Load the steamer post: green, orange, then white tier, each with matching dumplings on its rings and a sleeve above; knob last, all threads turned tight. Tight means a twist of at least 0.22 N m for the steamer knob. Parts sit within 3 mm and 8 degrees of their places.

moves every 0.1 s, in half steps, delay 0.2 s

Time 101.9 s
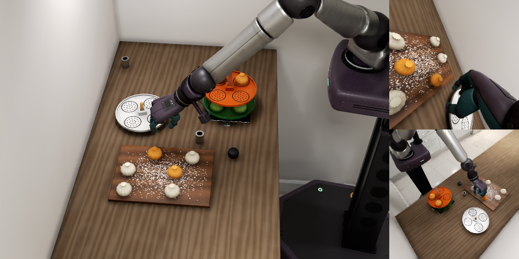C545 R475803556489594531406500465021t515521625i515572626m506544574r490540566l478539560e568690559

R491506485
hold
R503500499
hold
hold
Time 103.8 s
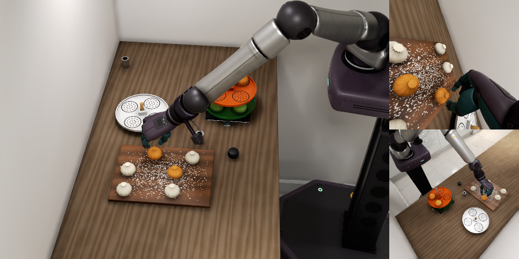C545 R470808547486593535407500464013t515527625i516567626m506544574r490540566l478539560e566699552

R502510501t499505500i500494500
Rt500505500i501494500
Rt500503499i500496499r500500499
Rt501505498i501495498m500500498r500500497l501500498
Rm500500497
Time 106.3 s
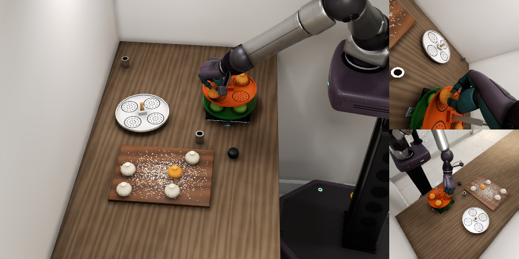C545 R517791595516593533410500544003t515533624i516559626m506544569r490541561l479540555e592679544

hold
R503498502
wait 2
R500504500
R497510501
R497510501
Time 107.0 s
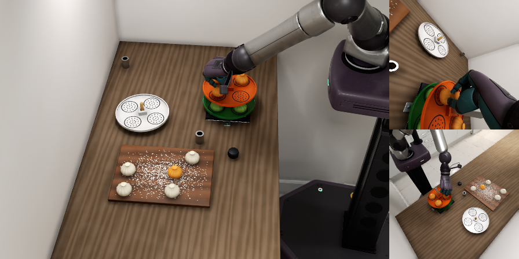C545 R520792598518593533412500547003t515533624i516559626m506544569r490541561l479540555e592680543

hold
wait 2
R502500501t500502499i500498499
Rt500501500i500499500
Rt500498500i500502500
R502496501t500496500i500504500
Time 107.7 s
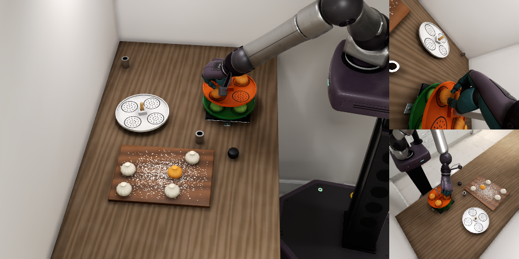C545 R519794598518593533412500547003t515533624i516559626m506544569r490541561l479540555e590681543

R503488499t500491500i499510500m500500501r500500501l500500501
R499482495502498501500t500490500i499512500m500500502r500500502l500500502
R491484473503496499500t500493500i499508500m500499503r500499503
R479490450505492499500m500499503r500499503l500500502e509502489
R466496418507488497500m500500502r500500502
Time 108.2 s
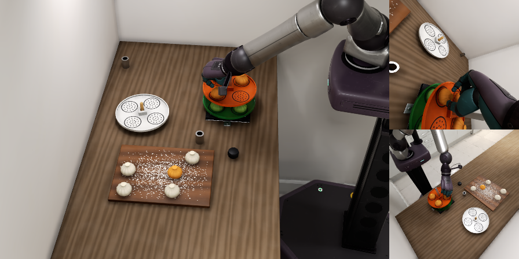C545 R519793598518593533412500547016t515525624i515568626m506544570r490541562l478540556e591680543

R458502397509484496500m500500502r500500502
R450510385512484496500l500499501
R450520383513482494500
R447526383512482496500l501499501
R449532384512482496500
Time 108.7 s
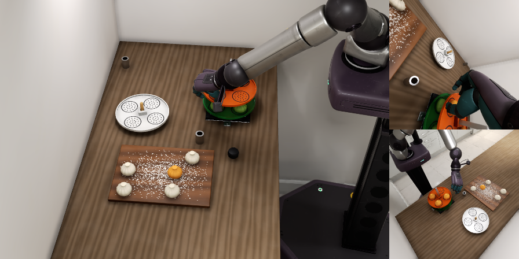C545 R511792580517590540408500539021t515522624i515572626m506543573r490540566l478540559e592684538

R449534384511482497500
R450534385513482498500
R450532385513482498500
R450532385513482498500
R452530391511484497500
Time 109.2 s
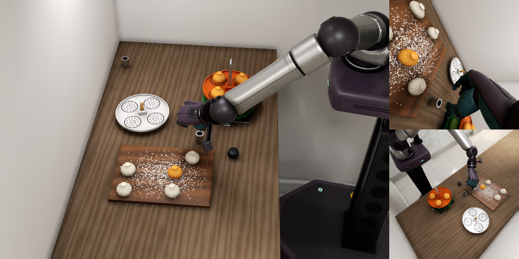C545 R498799554513585551403500525021t515522624i515572626m506543574r490540566l479539560e588698530

R457528398511486497500
R466524421507488500500
R478518447504492500500
R490508475
hold
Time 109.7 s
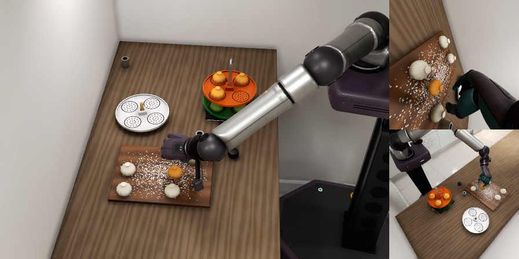C545 R488806530509579560401500514021t515522624i515572626m506543574r490540566l479539560e582717527

R501498498
hold
hold
R503508502t500505500i500494500
R503520502
R503528502t500505500i500494500
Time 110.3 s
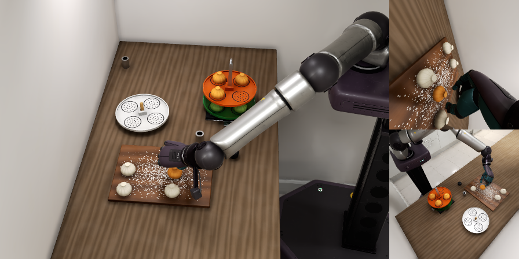C545 R486807527507579561401500512021t515522624i515572626m506543574r490540566l479539560e580720527

R503530502t500504500i501494500
R502520501t500504500i501494500
Rt500504500i501494500
Rt500504500i500494500
Rt500504500i500499500
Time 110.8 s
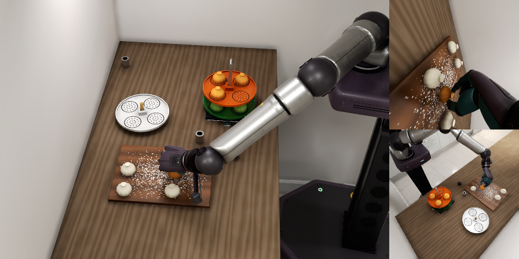C545 R486813527507579561401500512009t515529624i516563626m506543574r490540566l479539560e580724527

Rt500504500
R503498502t500503499i501494498l500500499
R504488505t500503499i501492498m500500497r500501498l500500498
R508476510t500503499i501492498r500500497l500500497
R518454525t500505499m500500497r500500497
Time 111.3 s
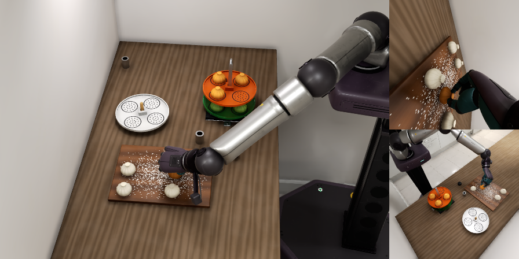C545 R486813527507579561401500512004t515532625i516560626m506543574r490540566l479539559e579725527

R529434541i501495499m500500497r500500497l500501498
R545422560r500501498
R557418575
R570426585500506500500
R576436591500510500500
